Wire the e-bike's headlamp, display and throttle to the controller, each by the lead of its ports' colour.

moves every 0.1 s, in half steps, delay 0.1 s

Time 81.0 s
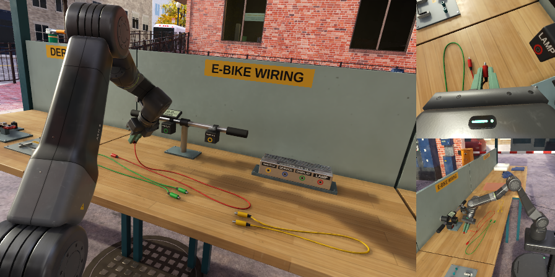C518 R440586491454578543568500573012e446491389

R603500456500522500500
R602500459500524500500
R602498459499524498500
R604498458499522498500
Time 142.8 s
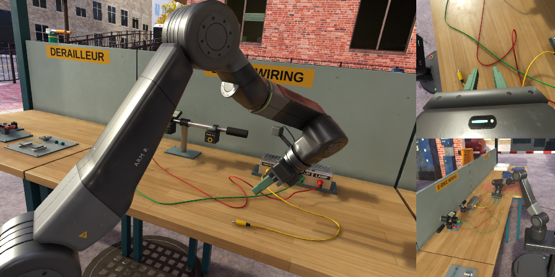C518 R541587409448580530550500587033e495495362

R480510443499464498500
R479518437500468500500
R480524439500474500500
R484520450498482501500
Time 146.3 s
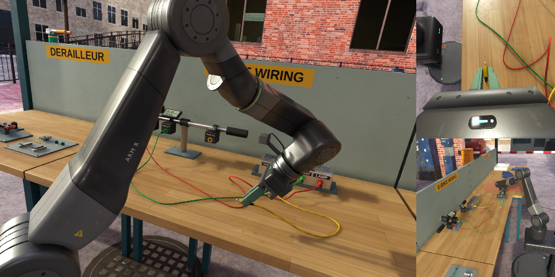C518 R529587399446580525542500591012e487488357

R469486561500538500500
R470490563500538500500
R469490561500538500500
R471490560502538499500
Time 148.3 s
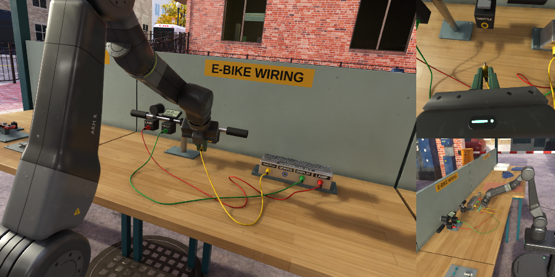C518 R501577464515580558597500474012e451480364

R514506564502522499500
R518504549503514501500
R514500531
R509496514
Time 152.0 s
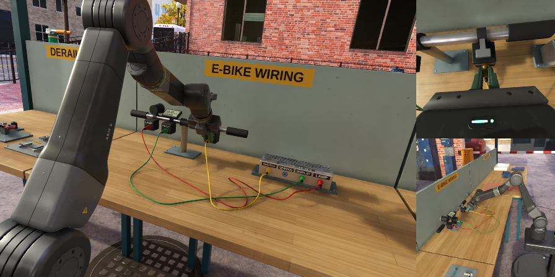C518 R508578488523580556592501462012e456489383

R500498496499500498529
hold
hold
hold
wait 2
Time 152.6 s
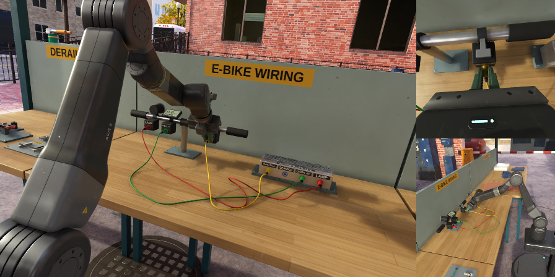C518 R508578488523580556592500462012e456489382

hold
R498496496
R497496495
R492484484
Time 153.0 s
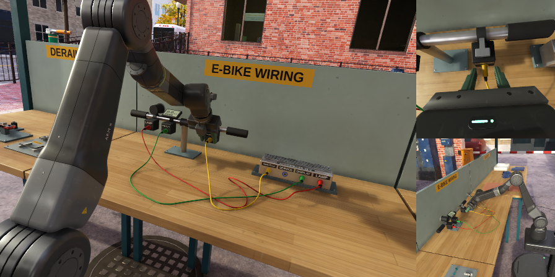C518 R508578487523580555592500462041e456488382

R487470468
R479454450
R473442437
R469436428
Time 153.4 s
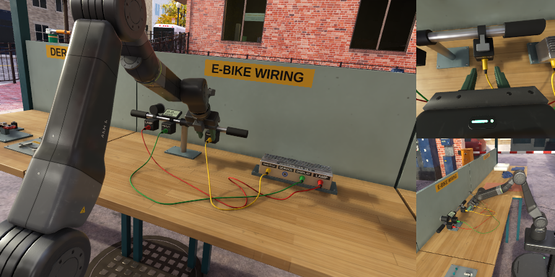C518 R505571480523580556592500462041e452482371

R469438424
R471444428
R472452436
R480466452
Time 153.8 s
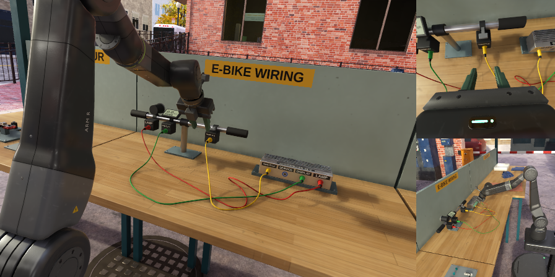C518 R498558464523580556592500462041e446476353

R487478467
R492488484
R497494495
hold
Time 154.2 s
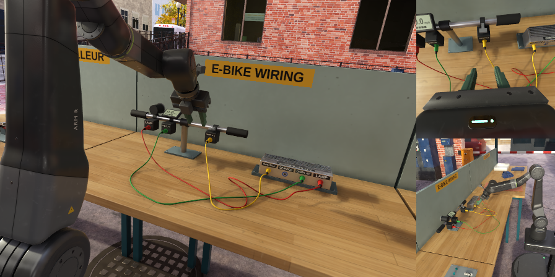C518 R496554458523580556592500462041e445475348

hold
hold
hold
hold
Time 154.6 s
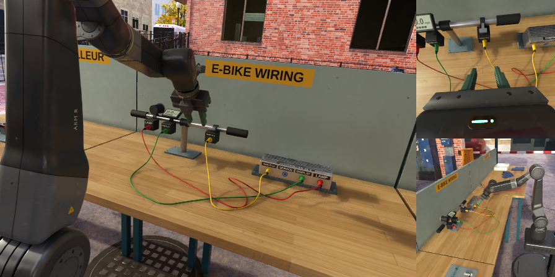C518 R496554458523580555592500462041e445475348

hold
hold
hold
hold
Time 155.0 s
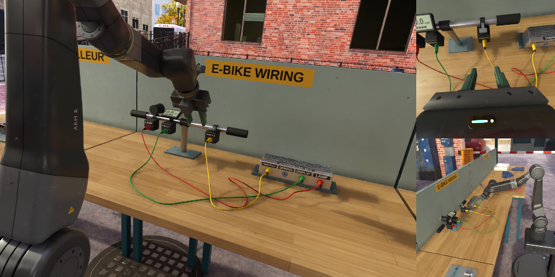C518 R496554458523580555592500462041e445475348

hold
hold
hold
hold
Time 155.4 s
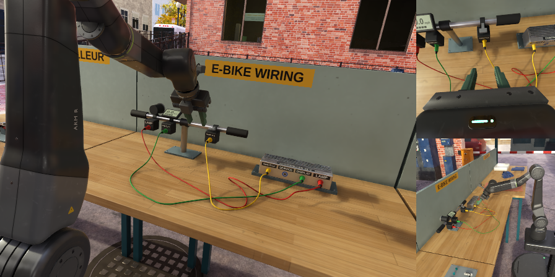C518 R496554458523580555592500462041e445475348

done
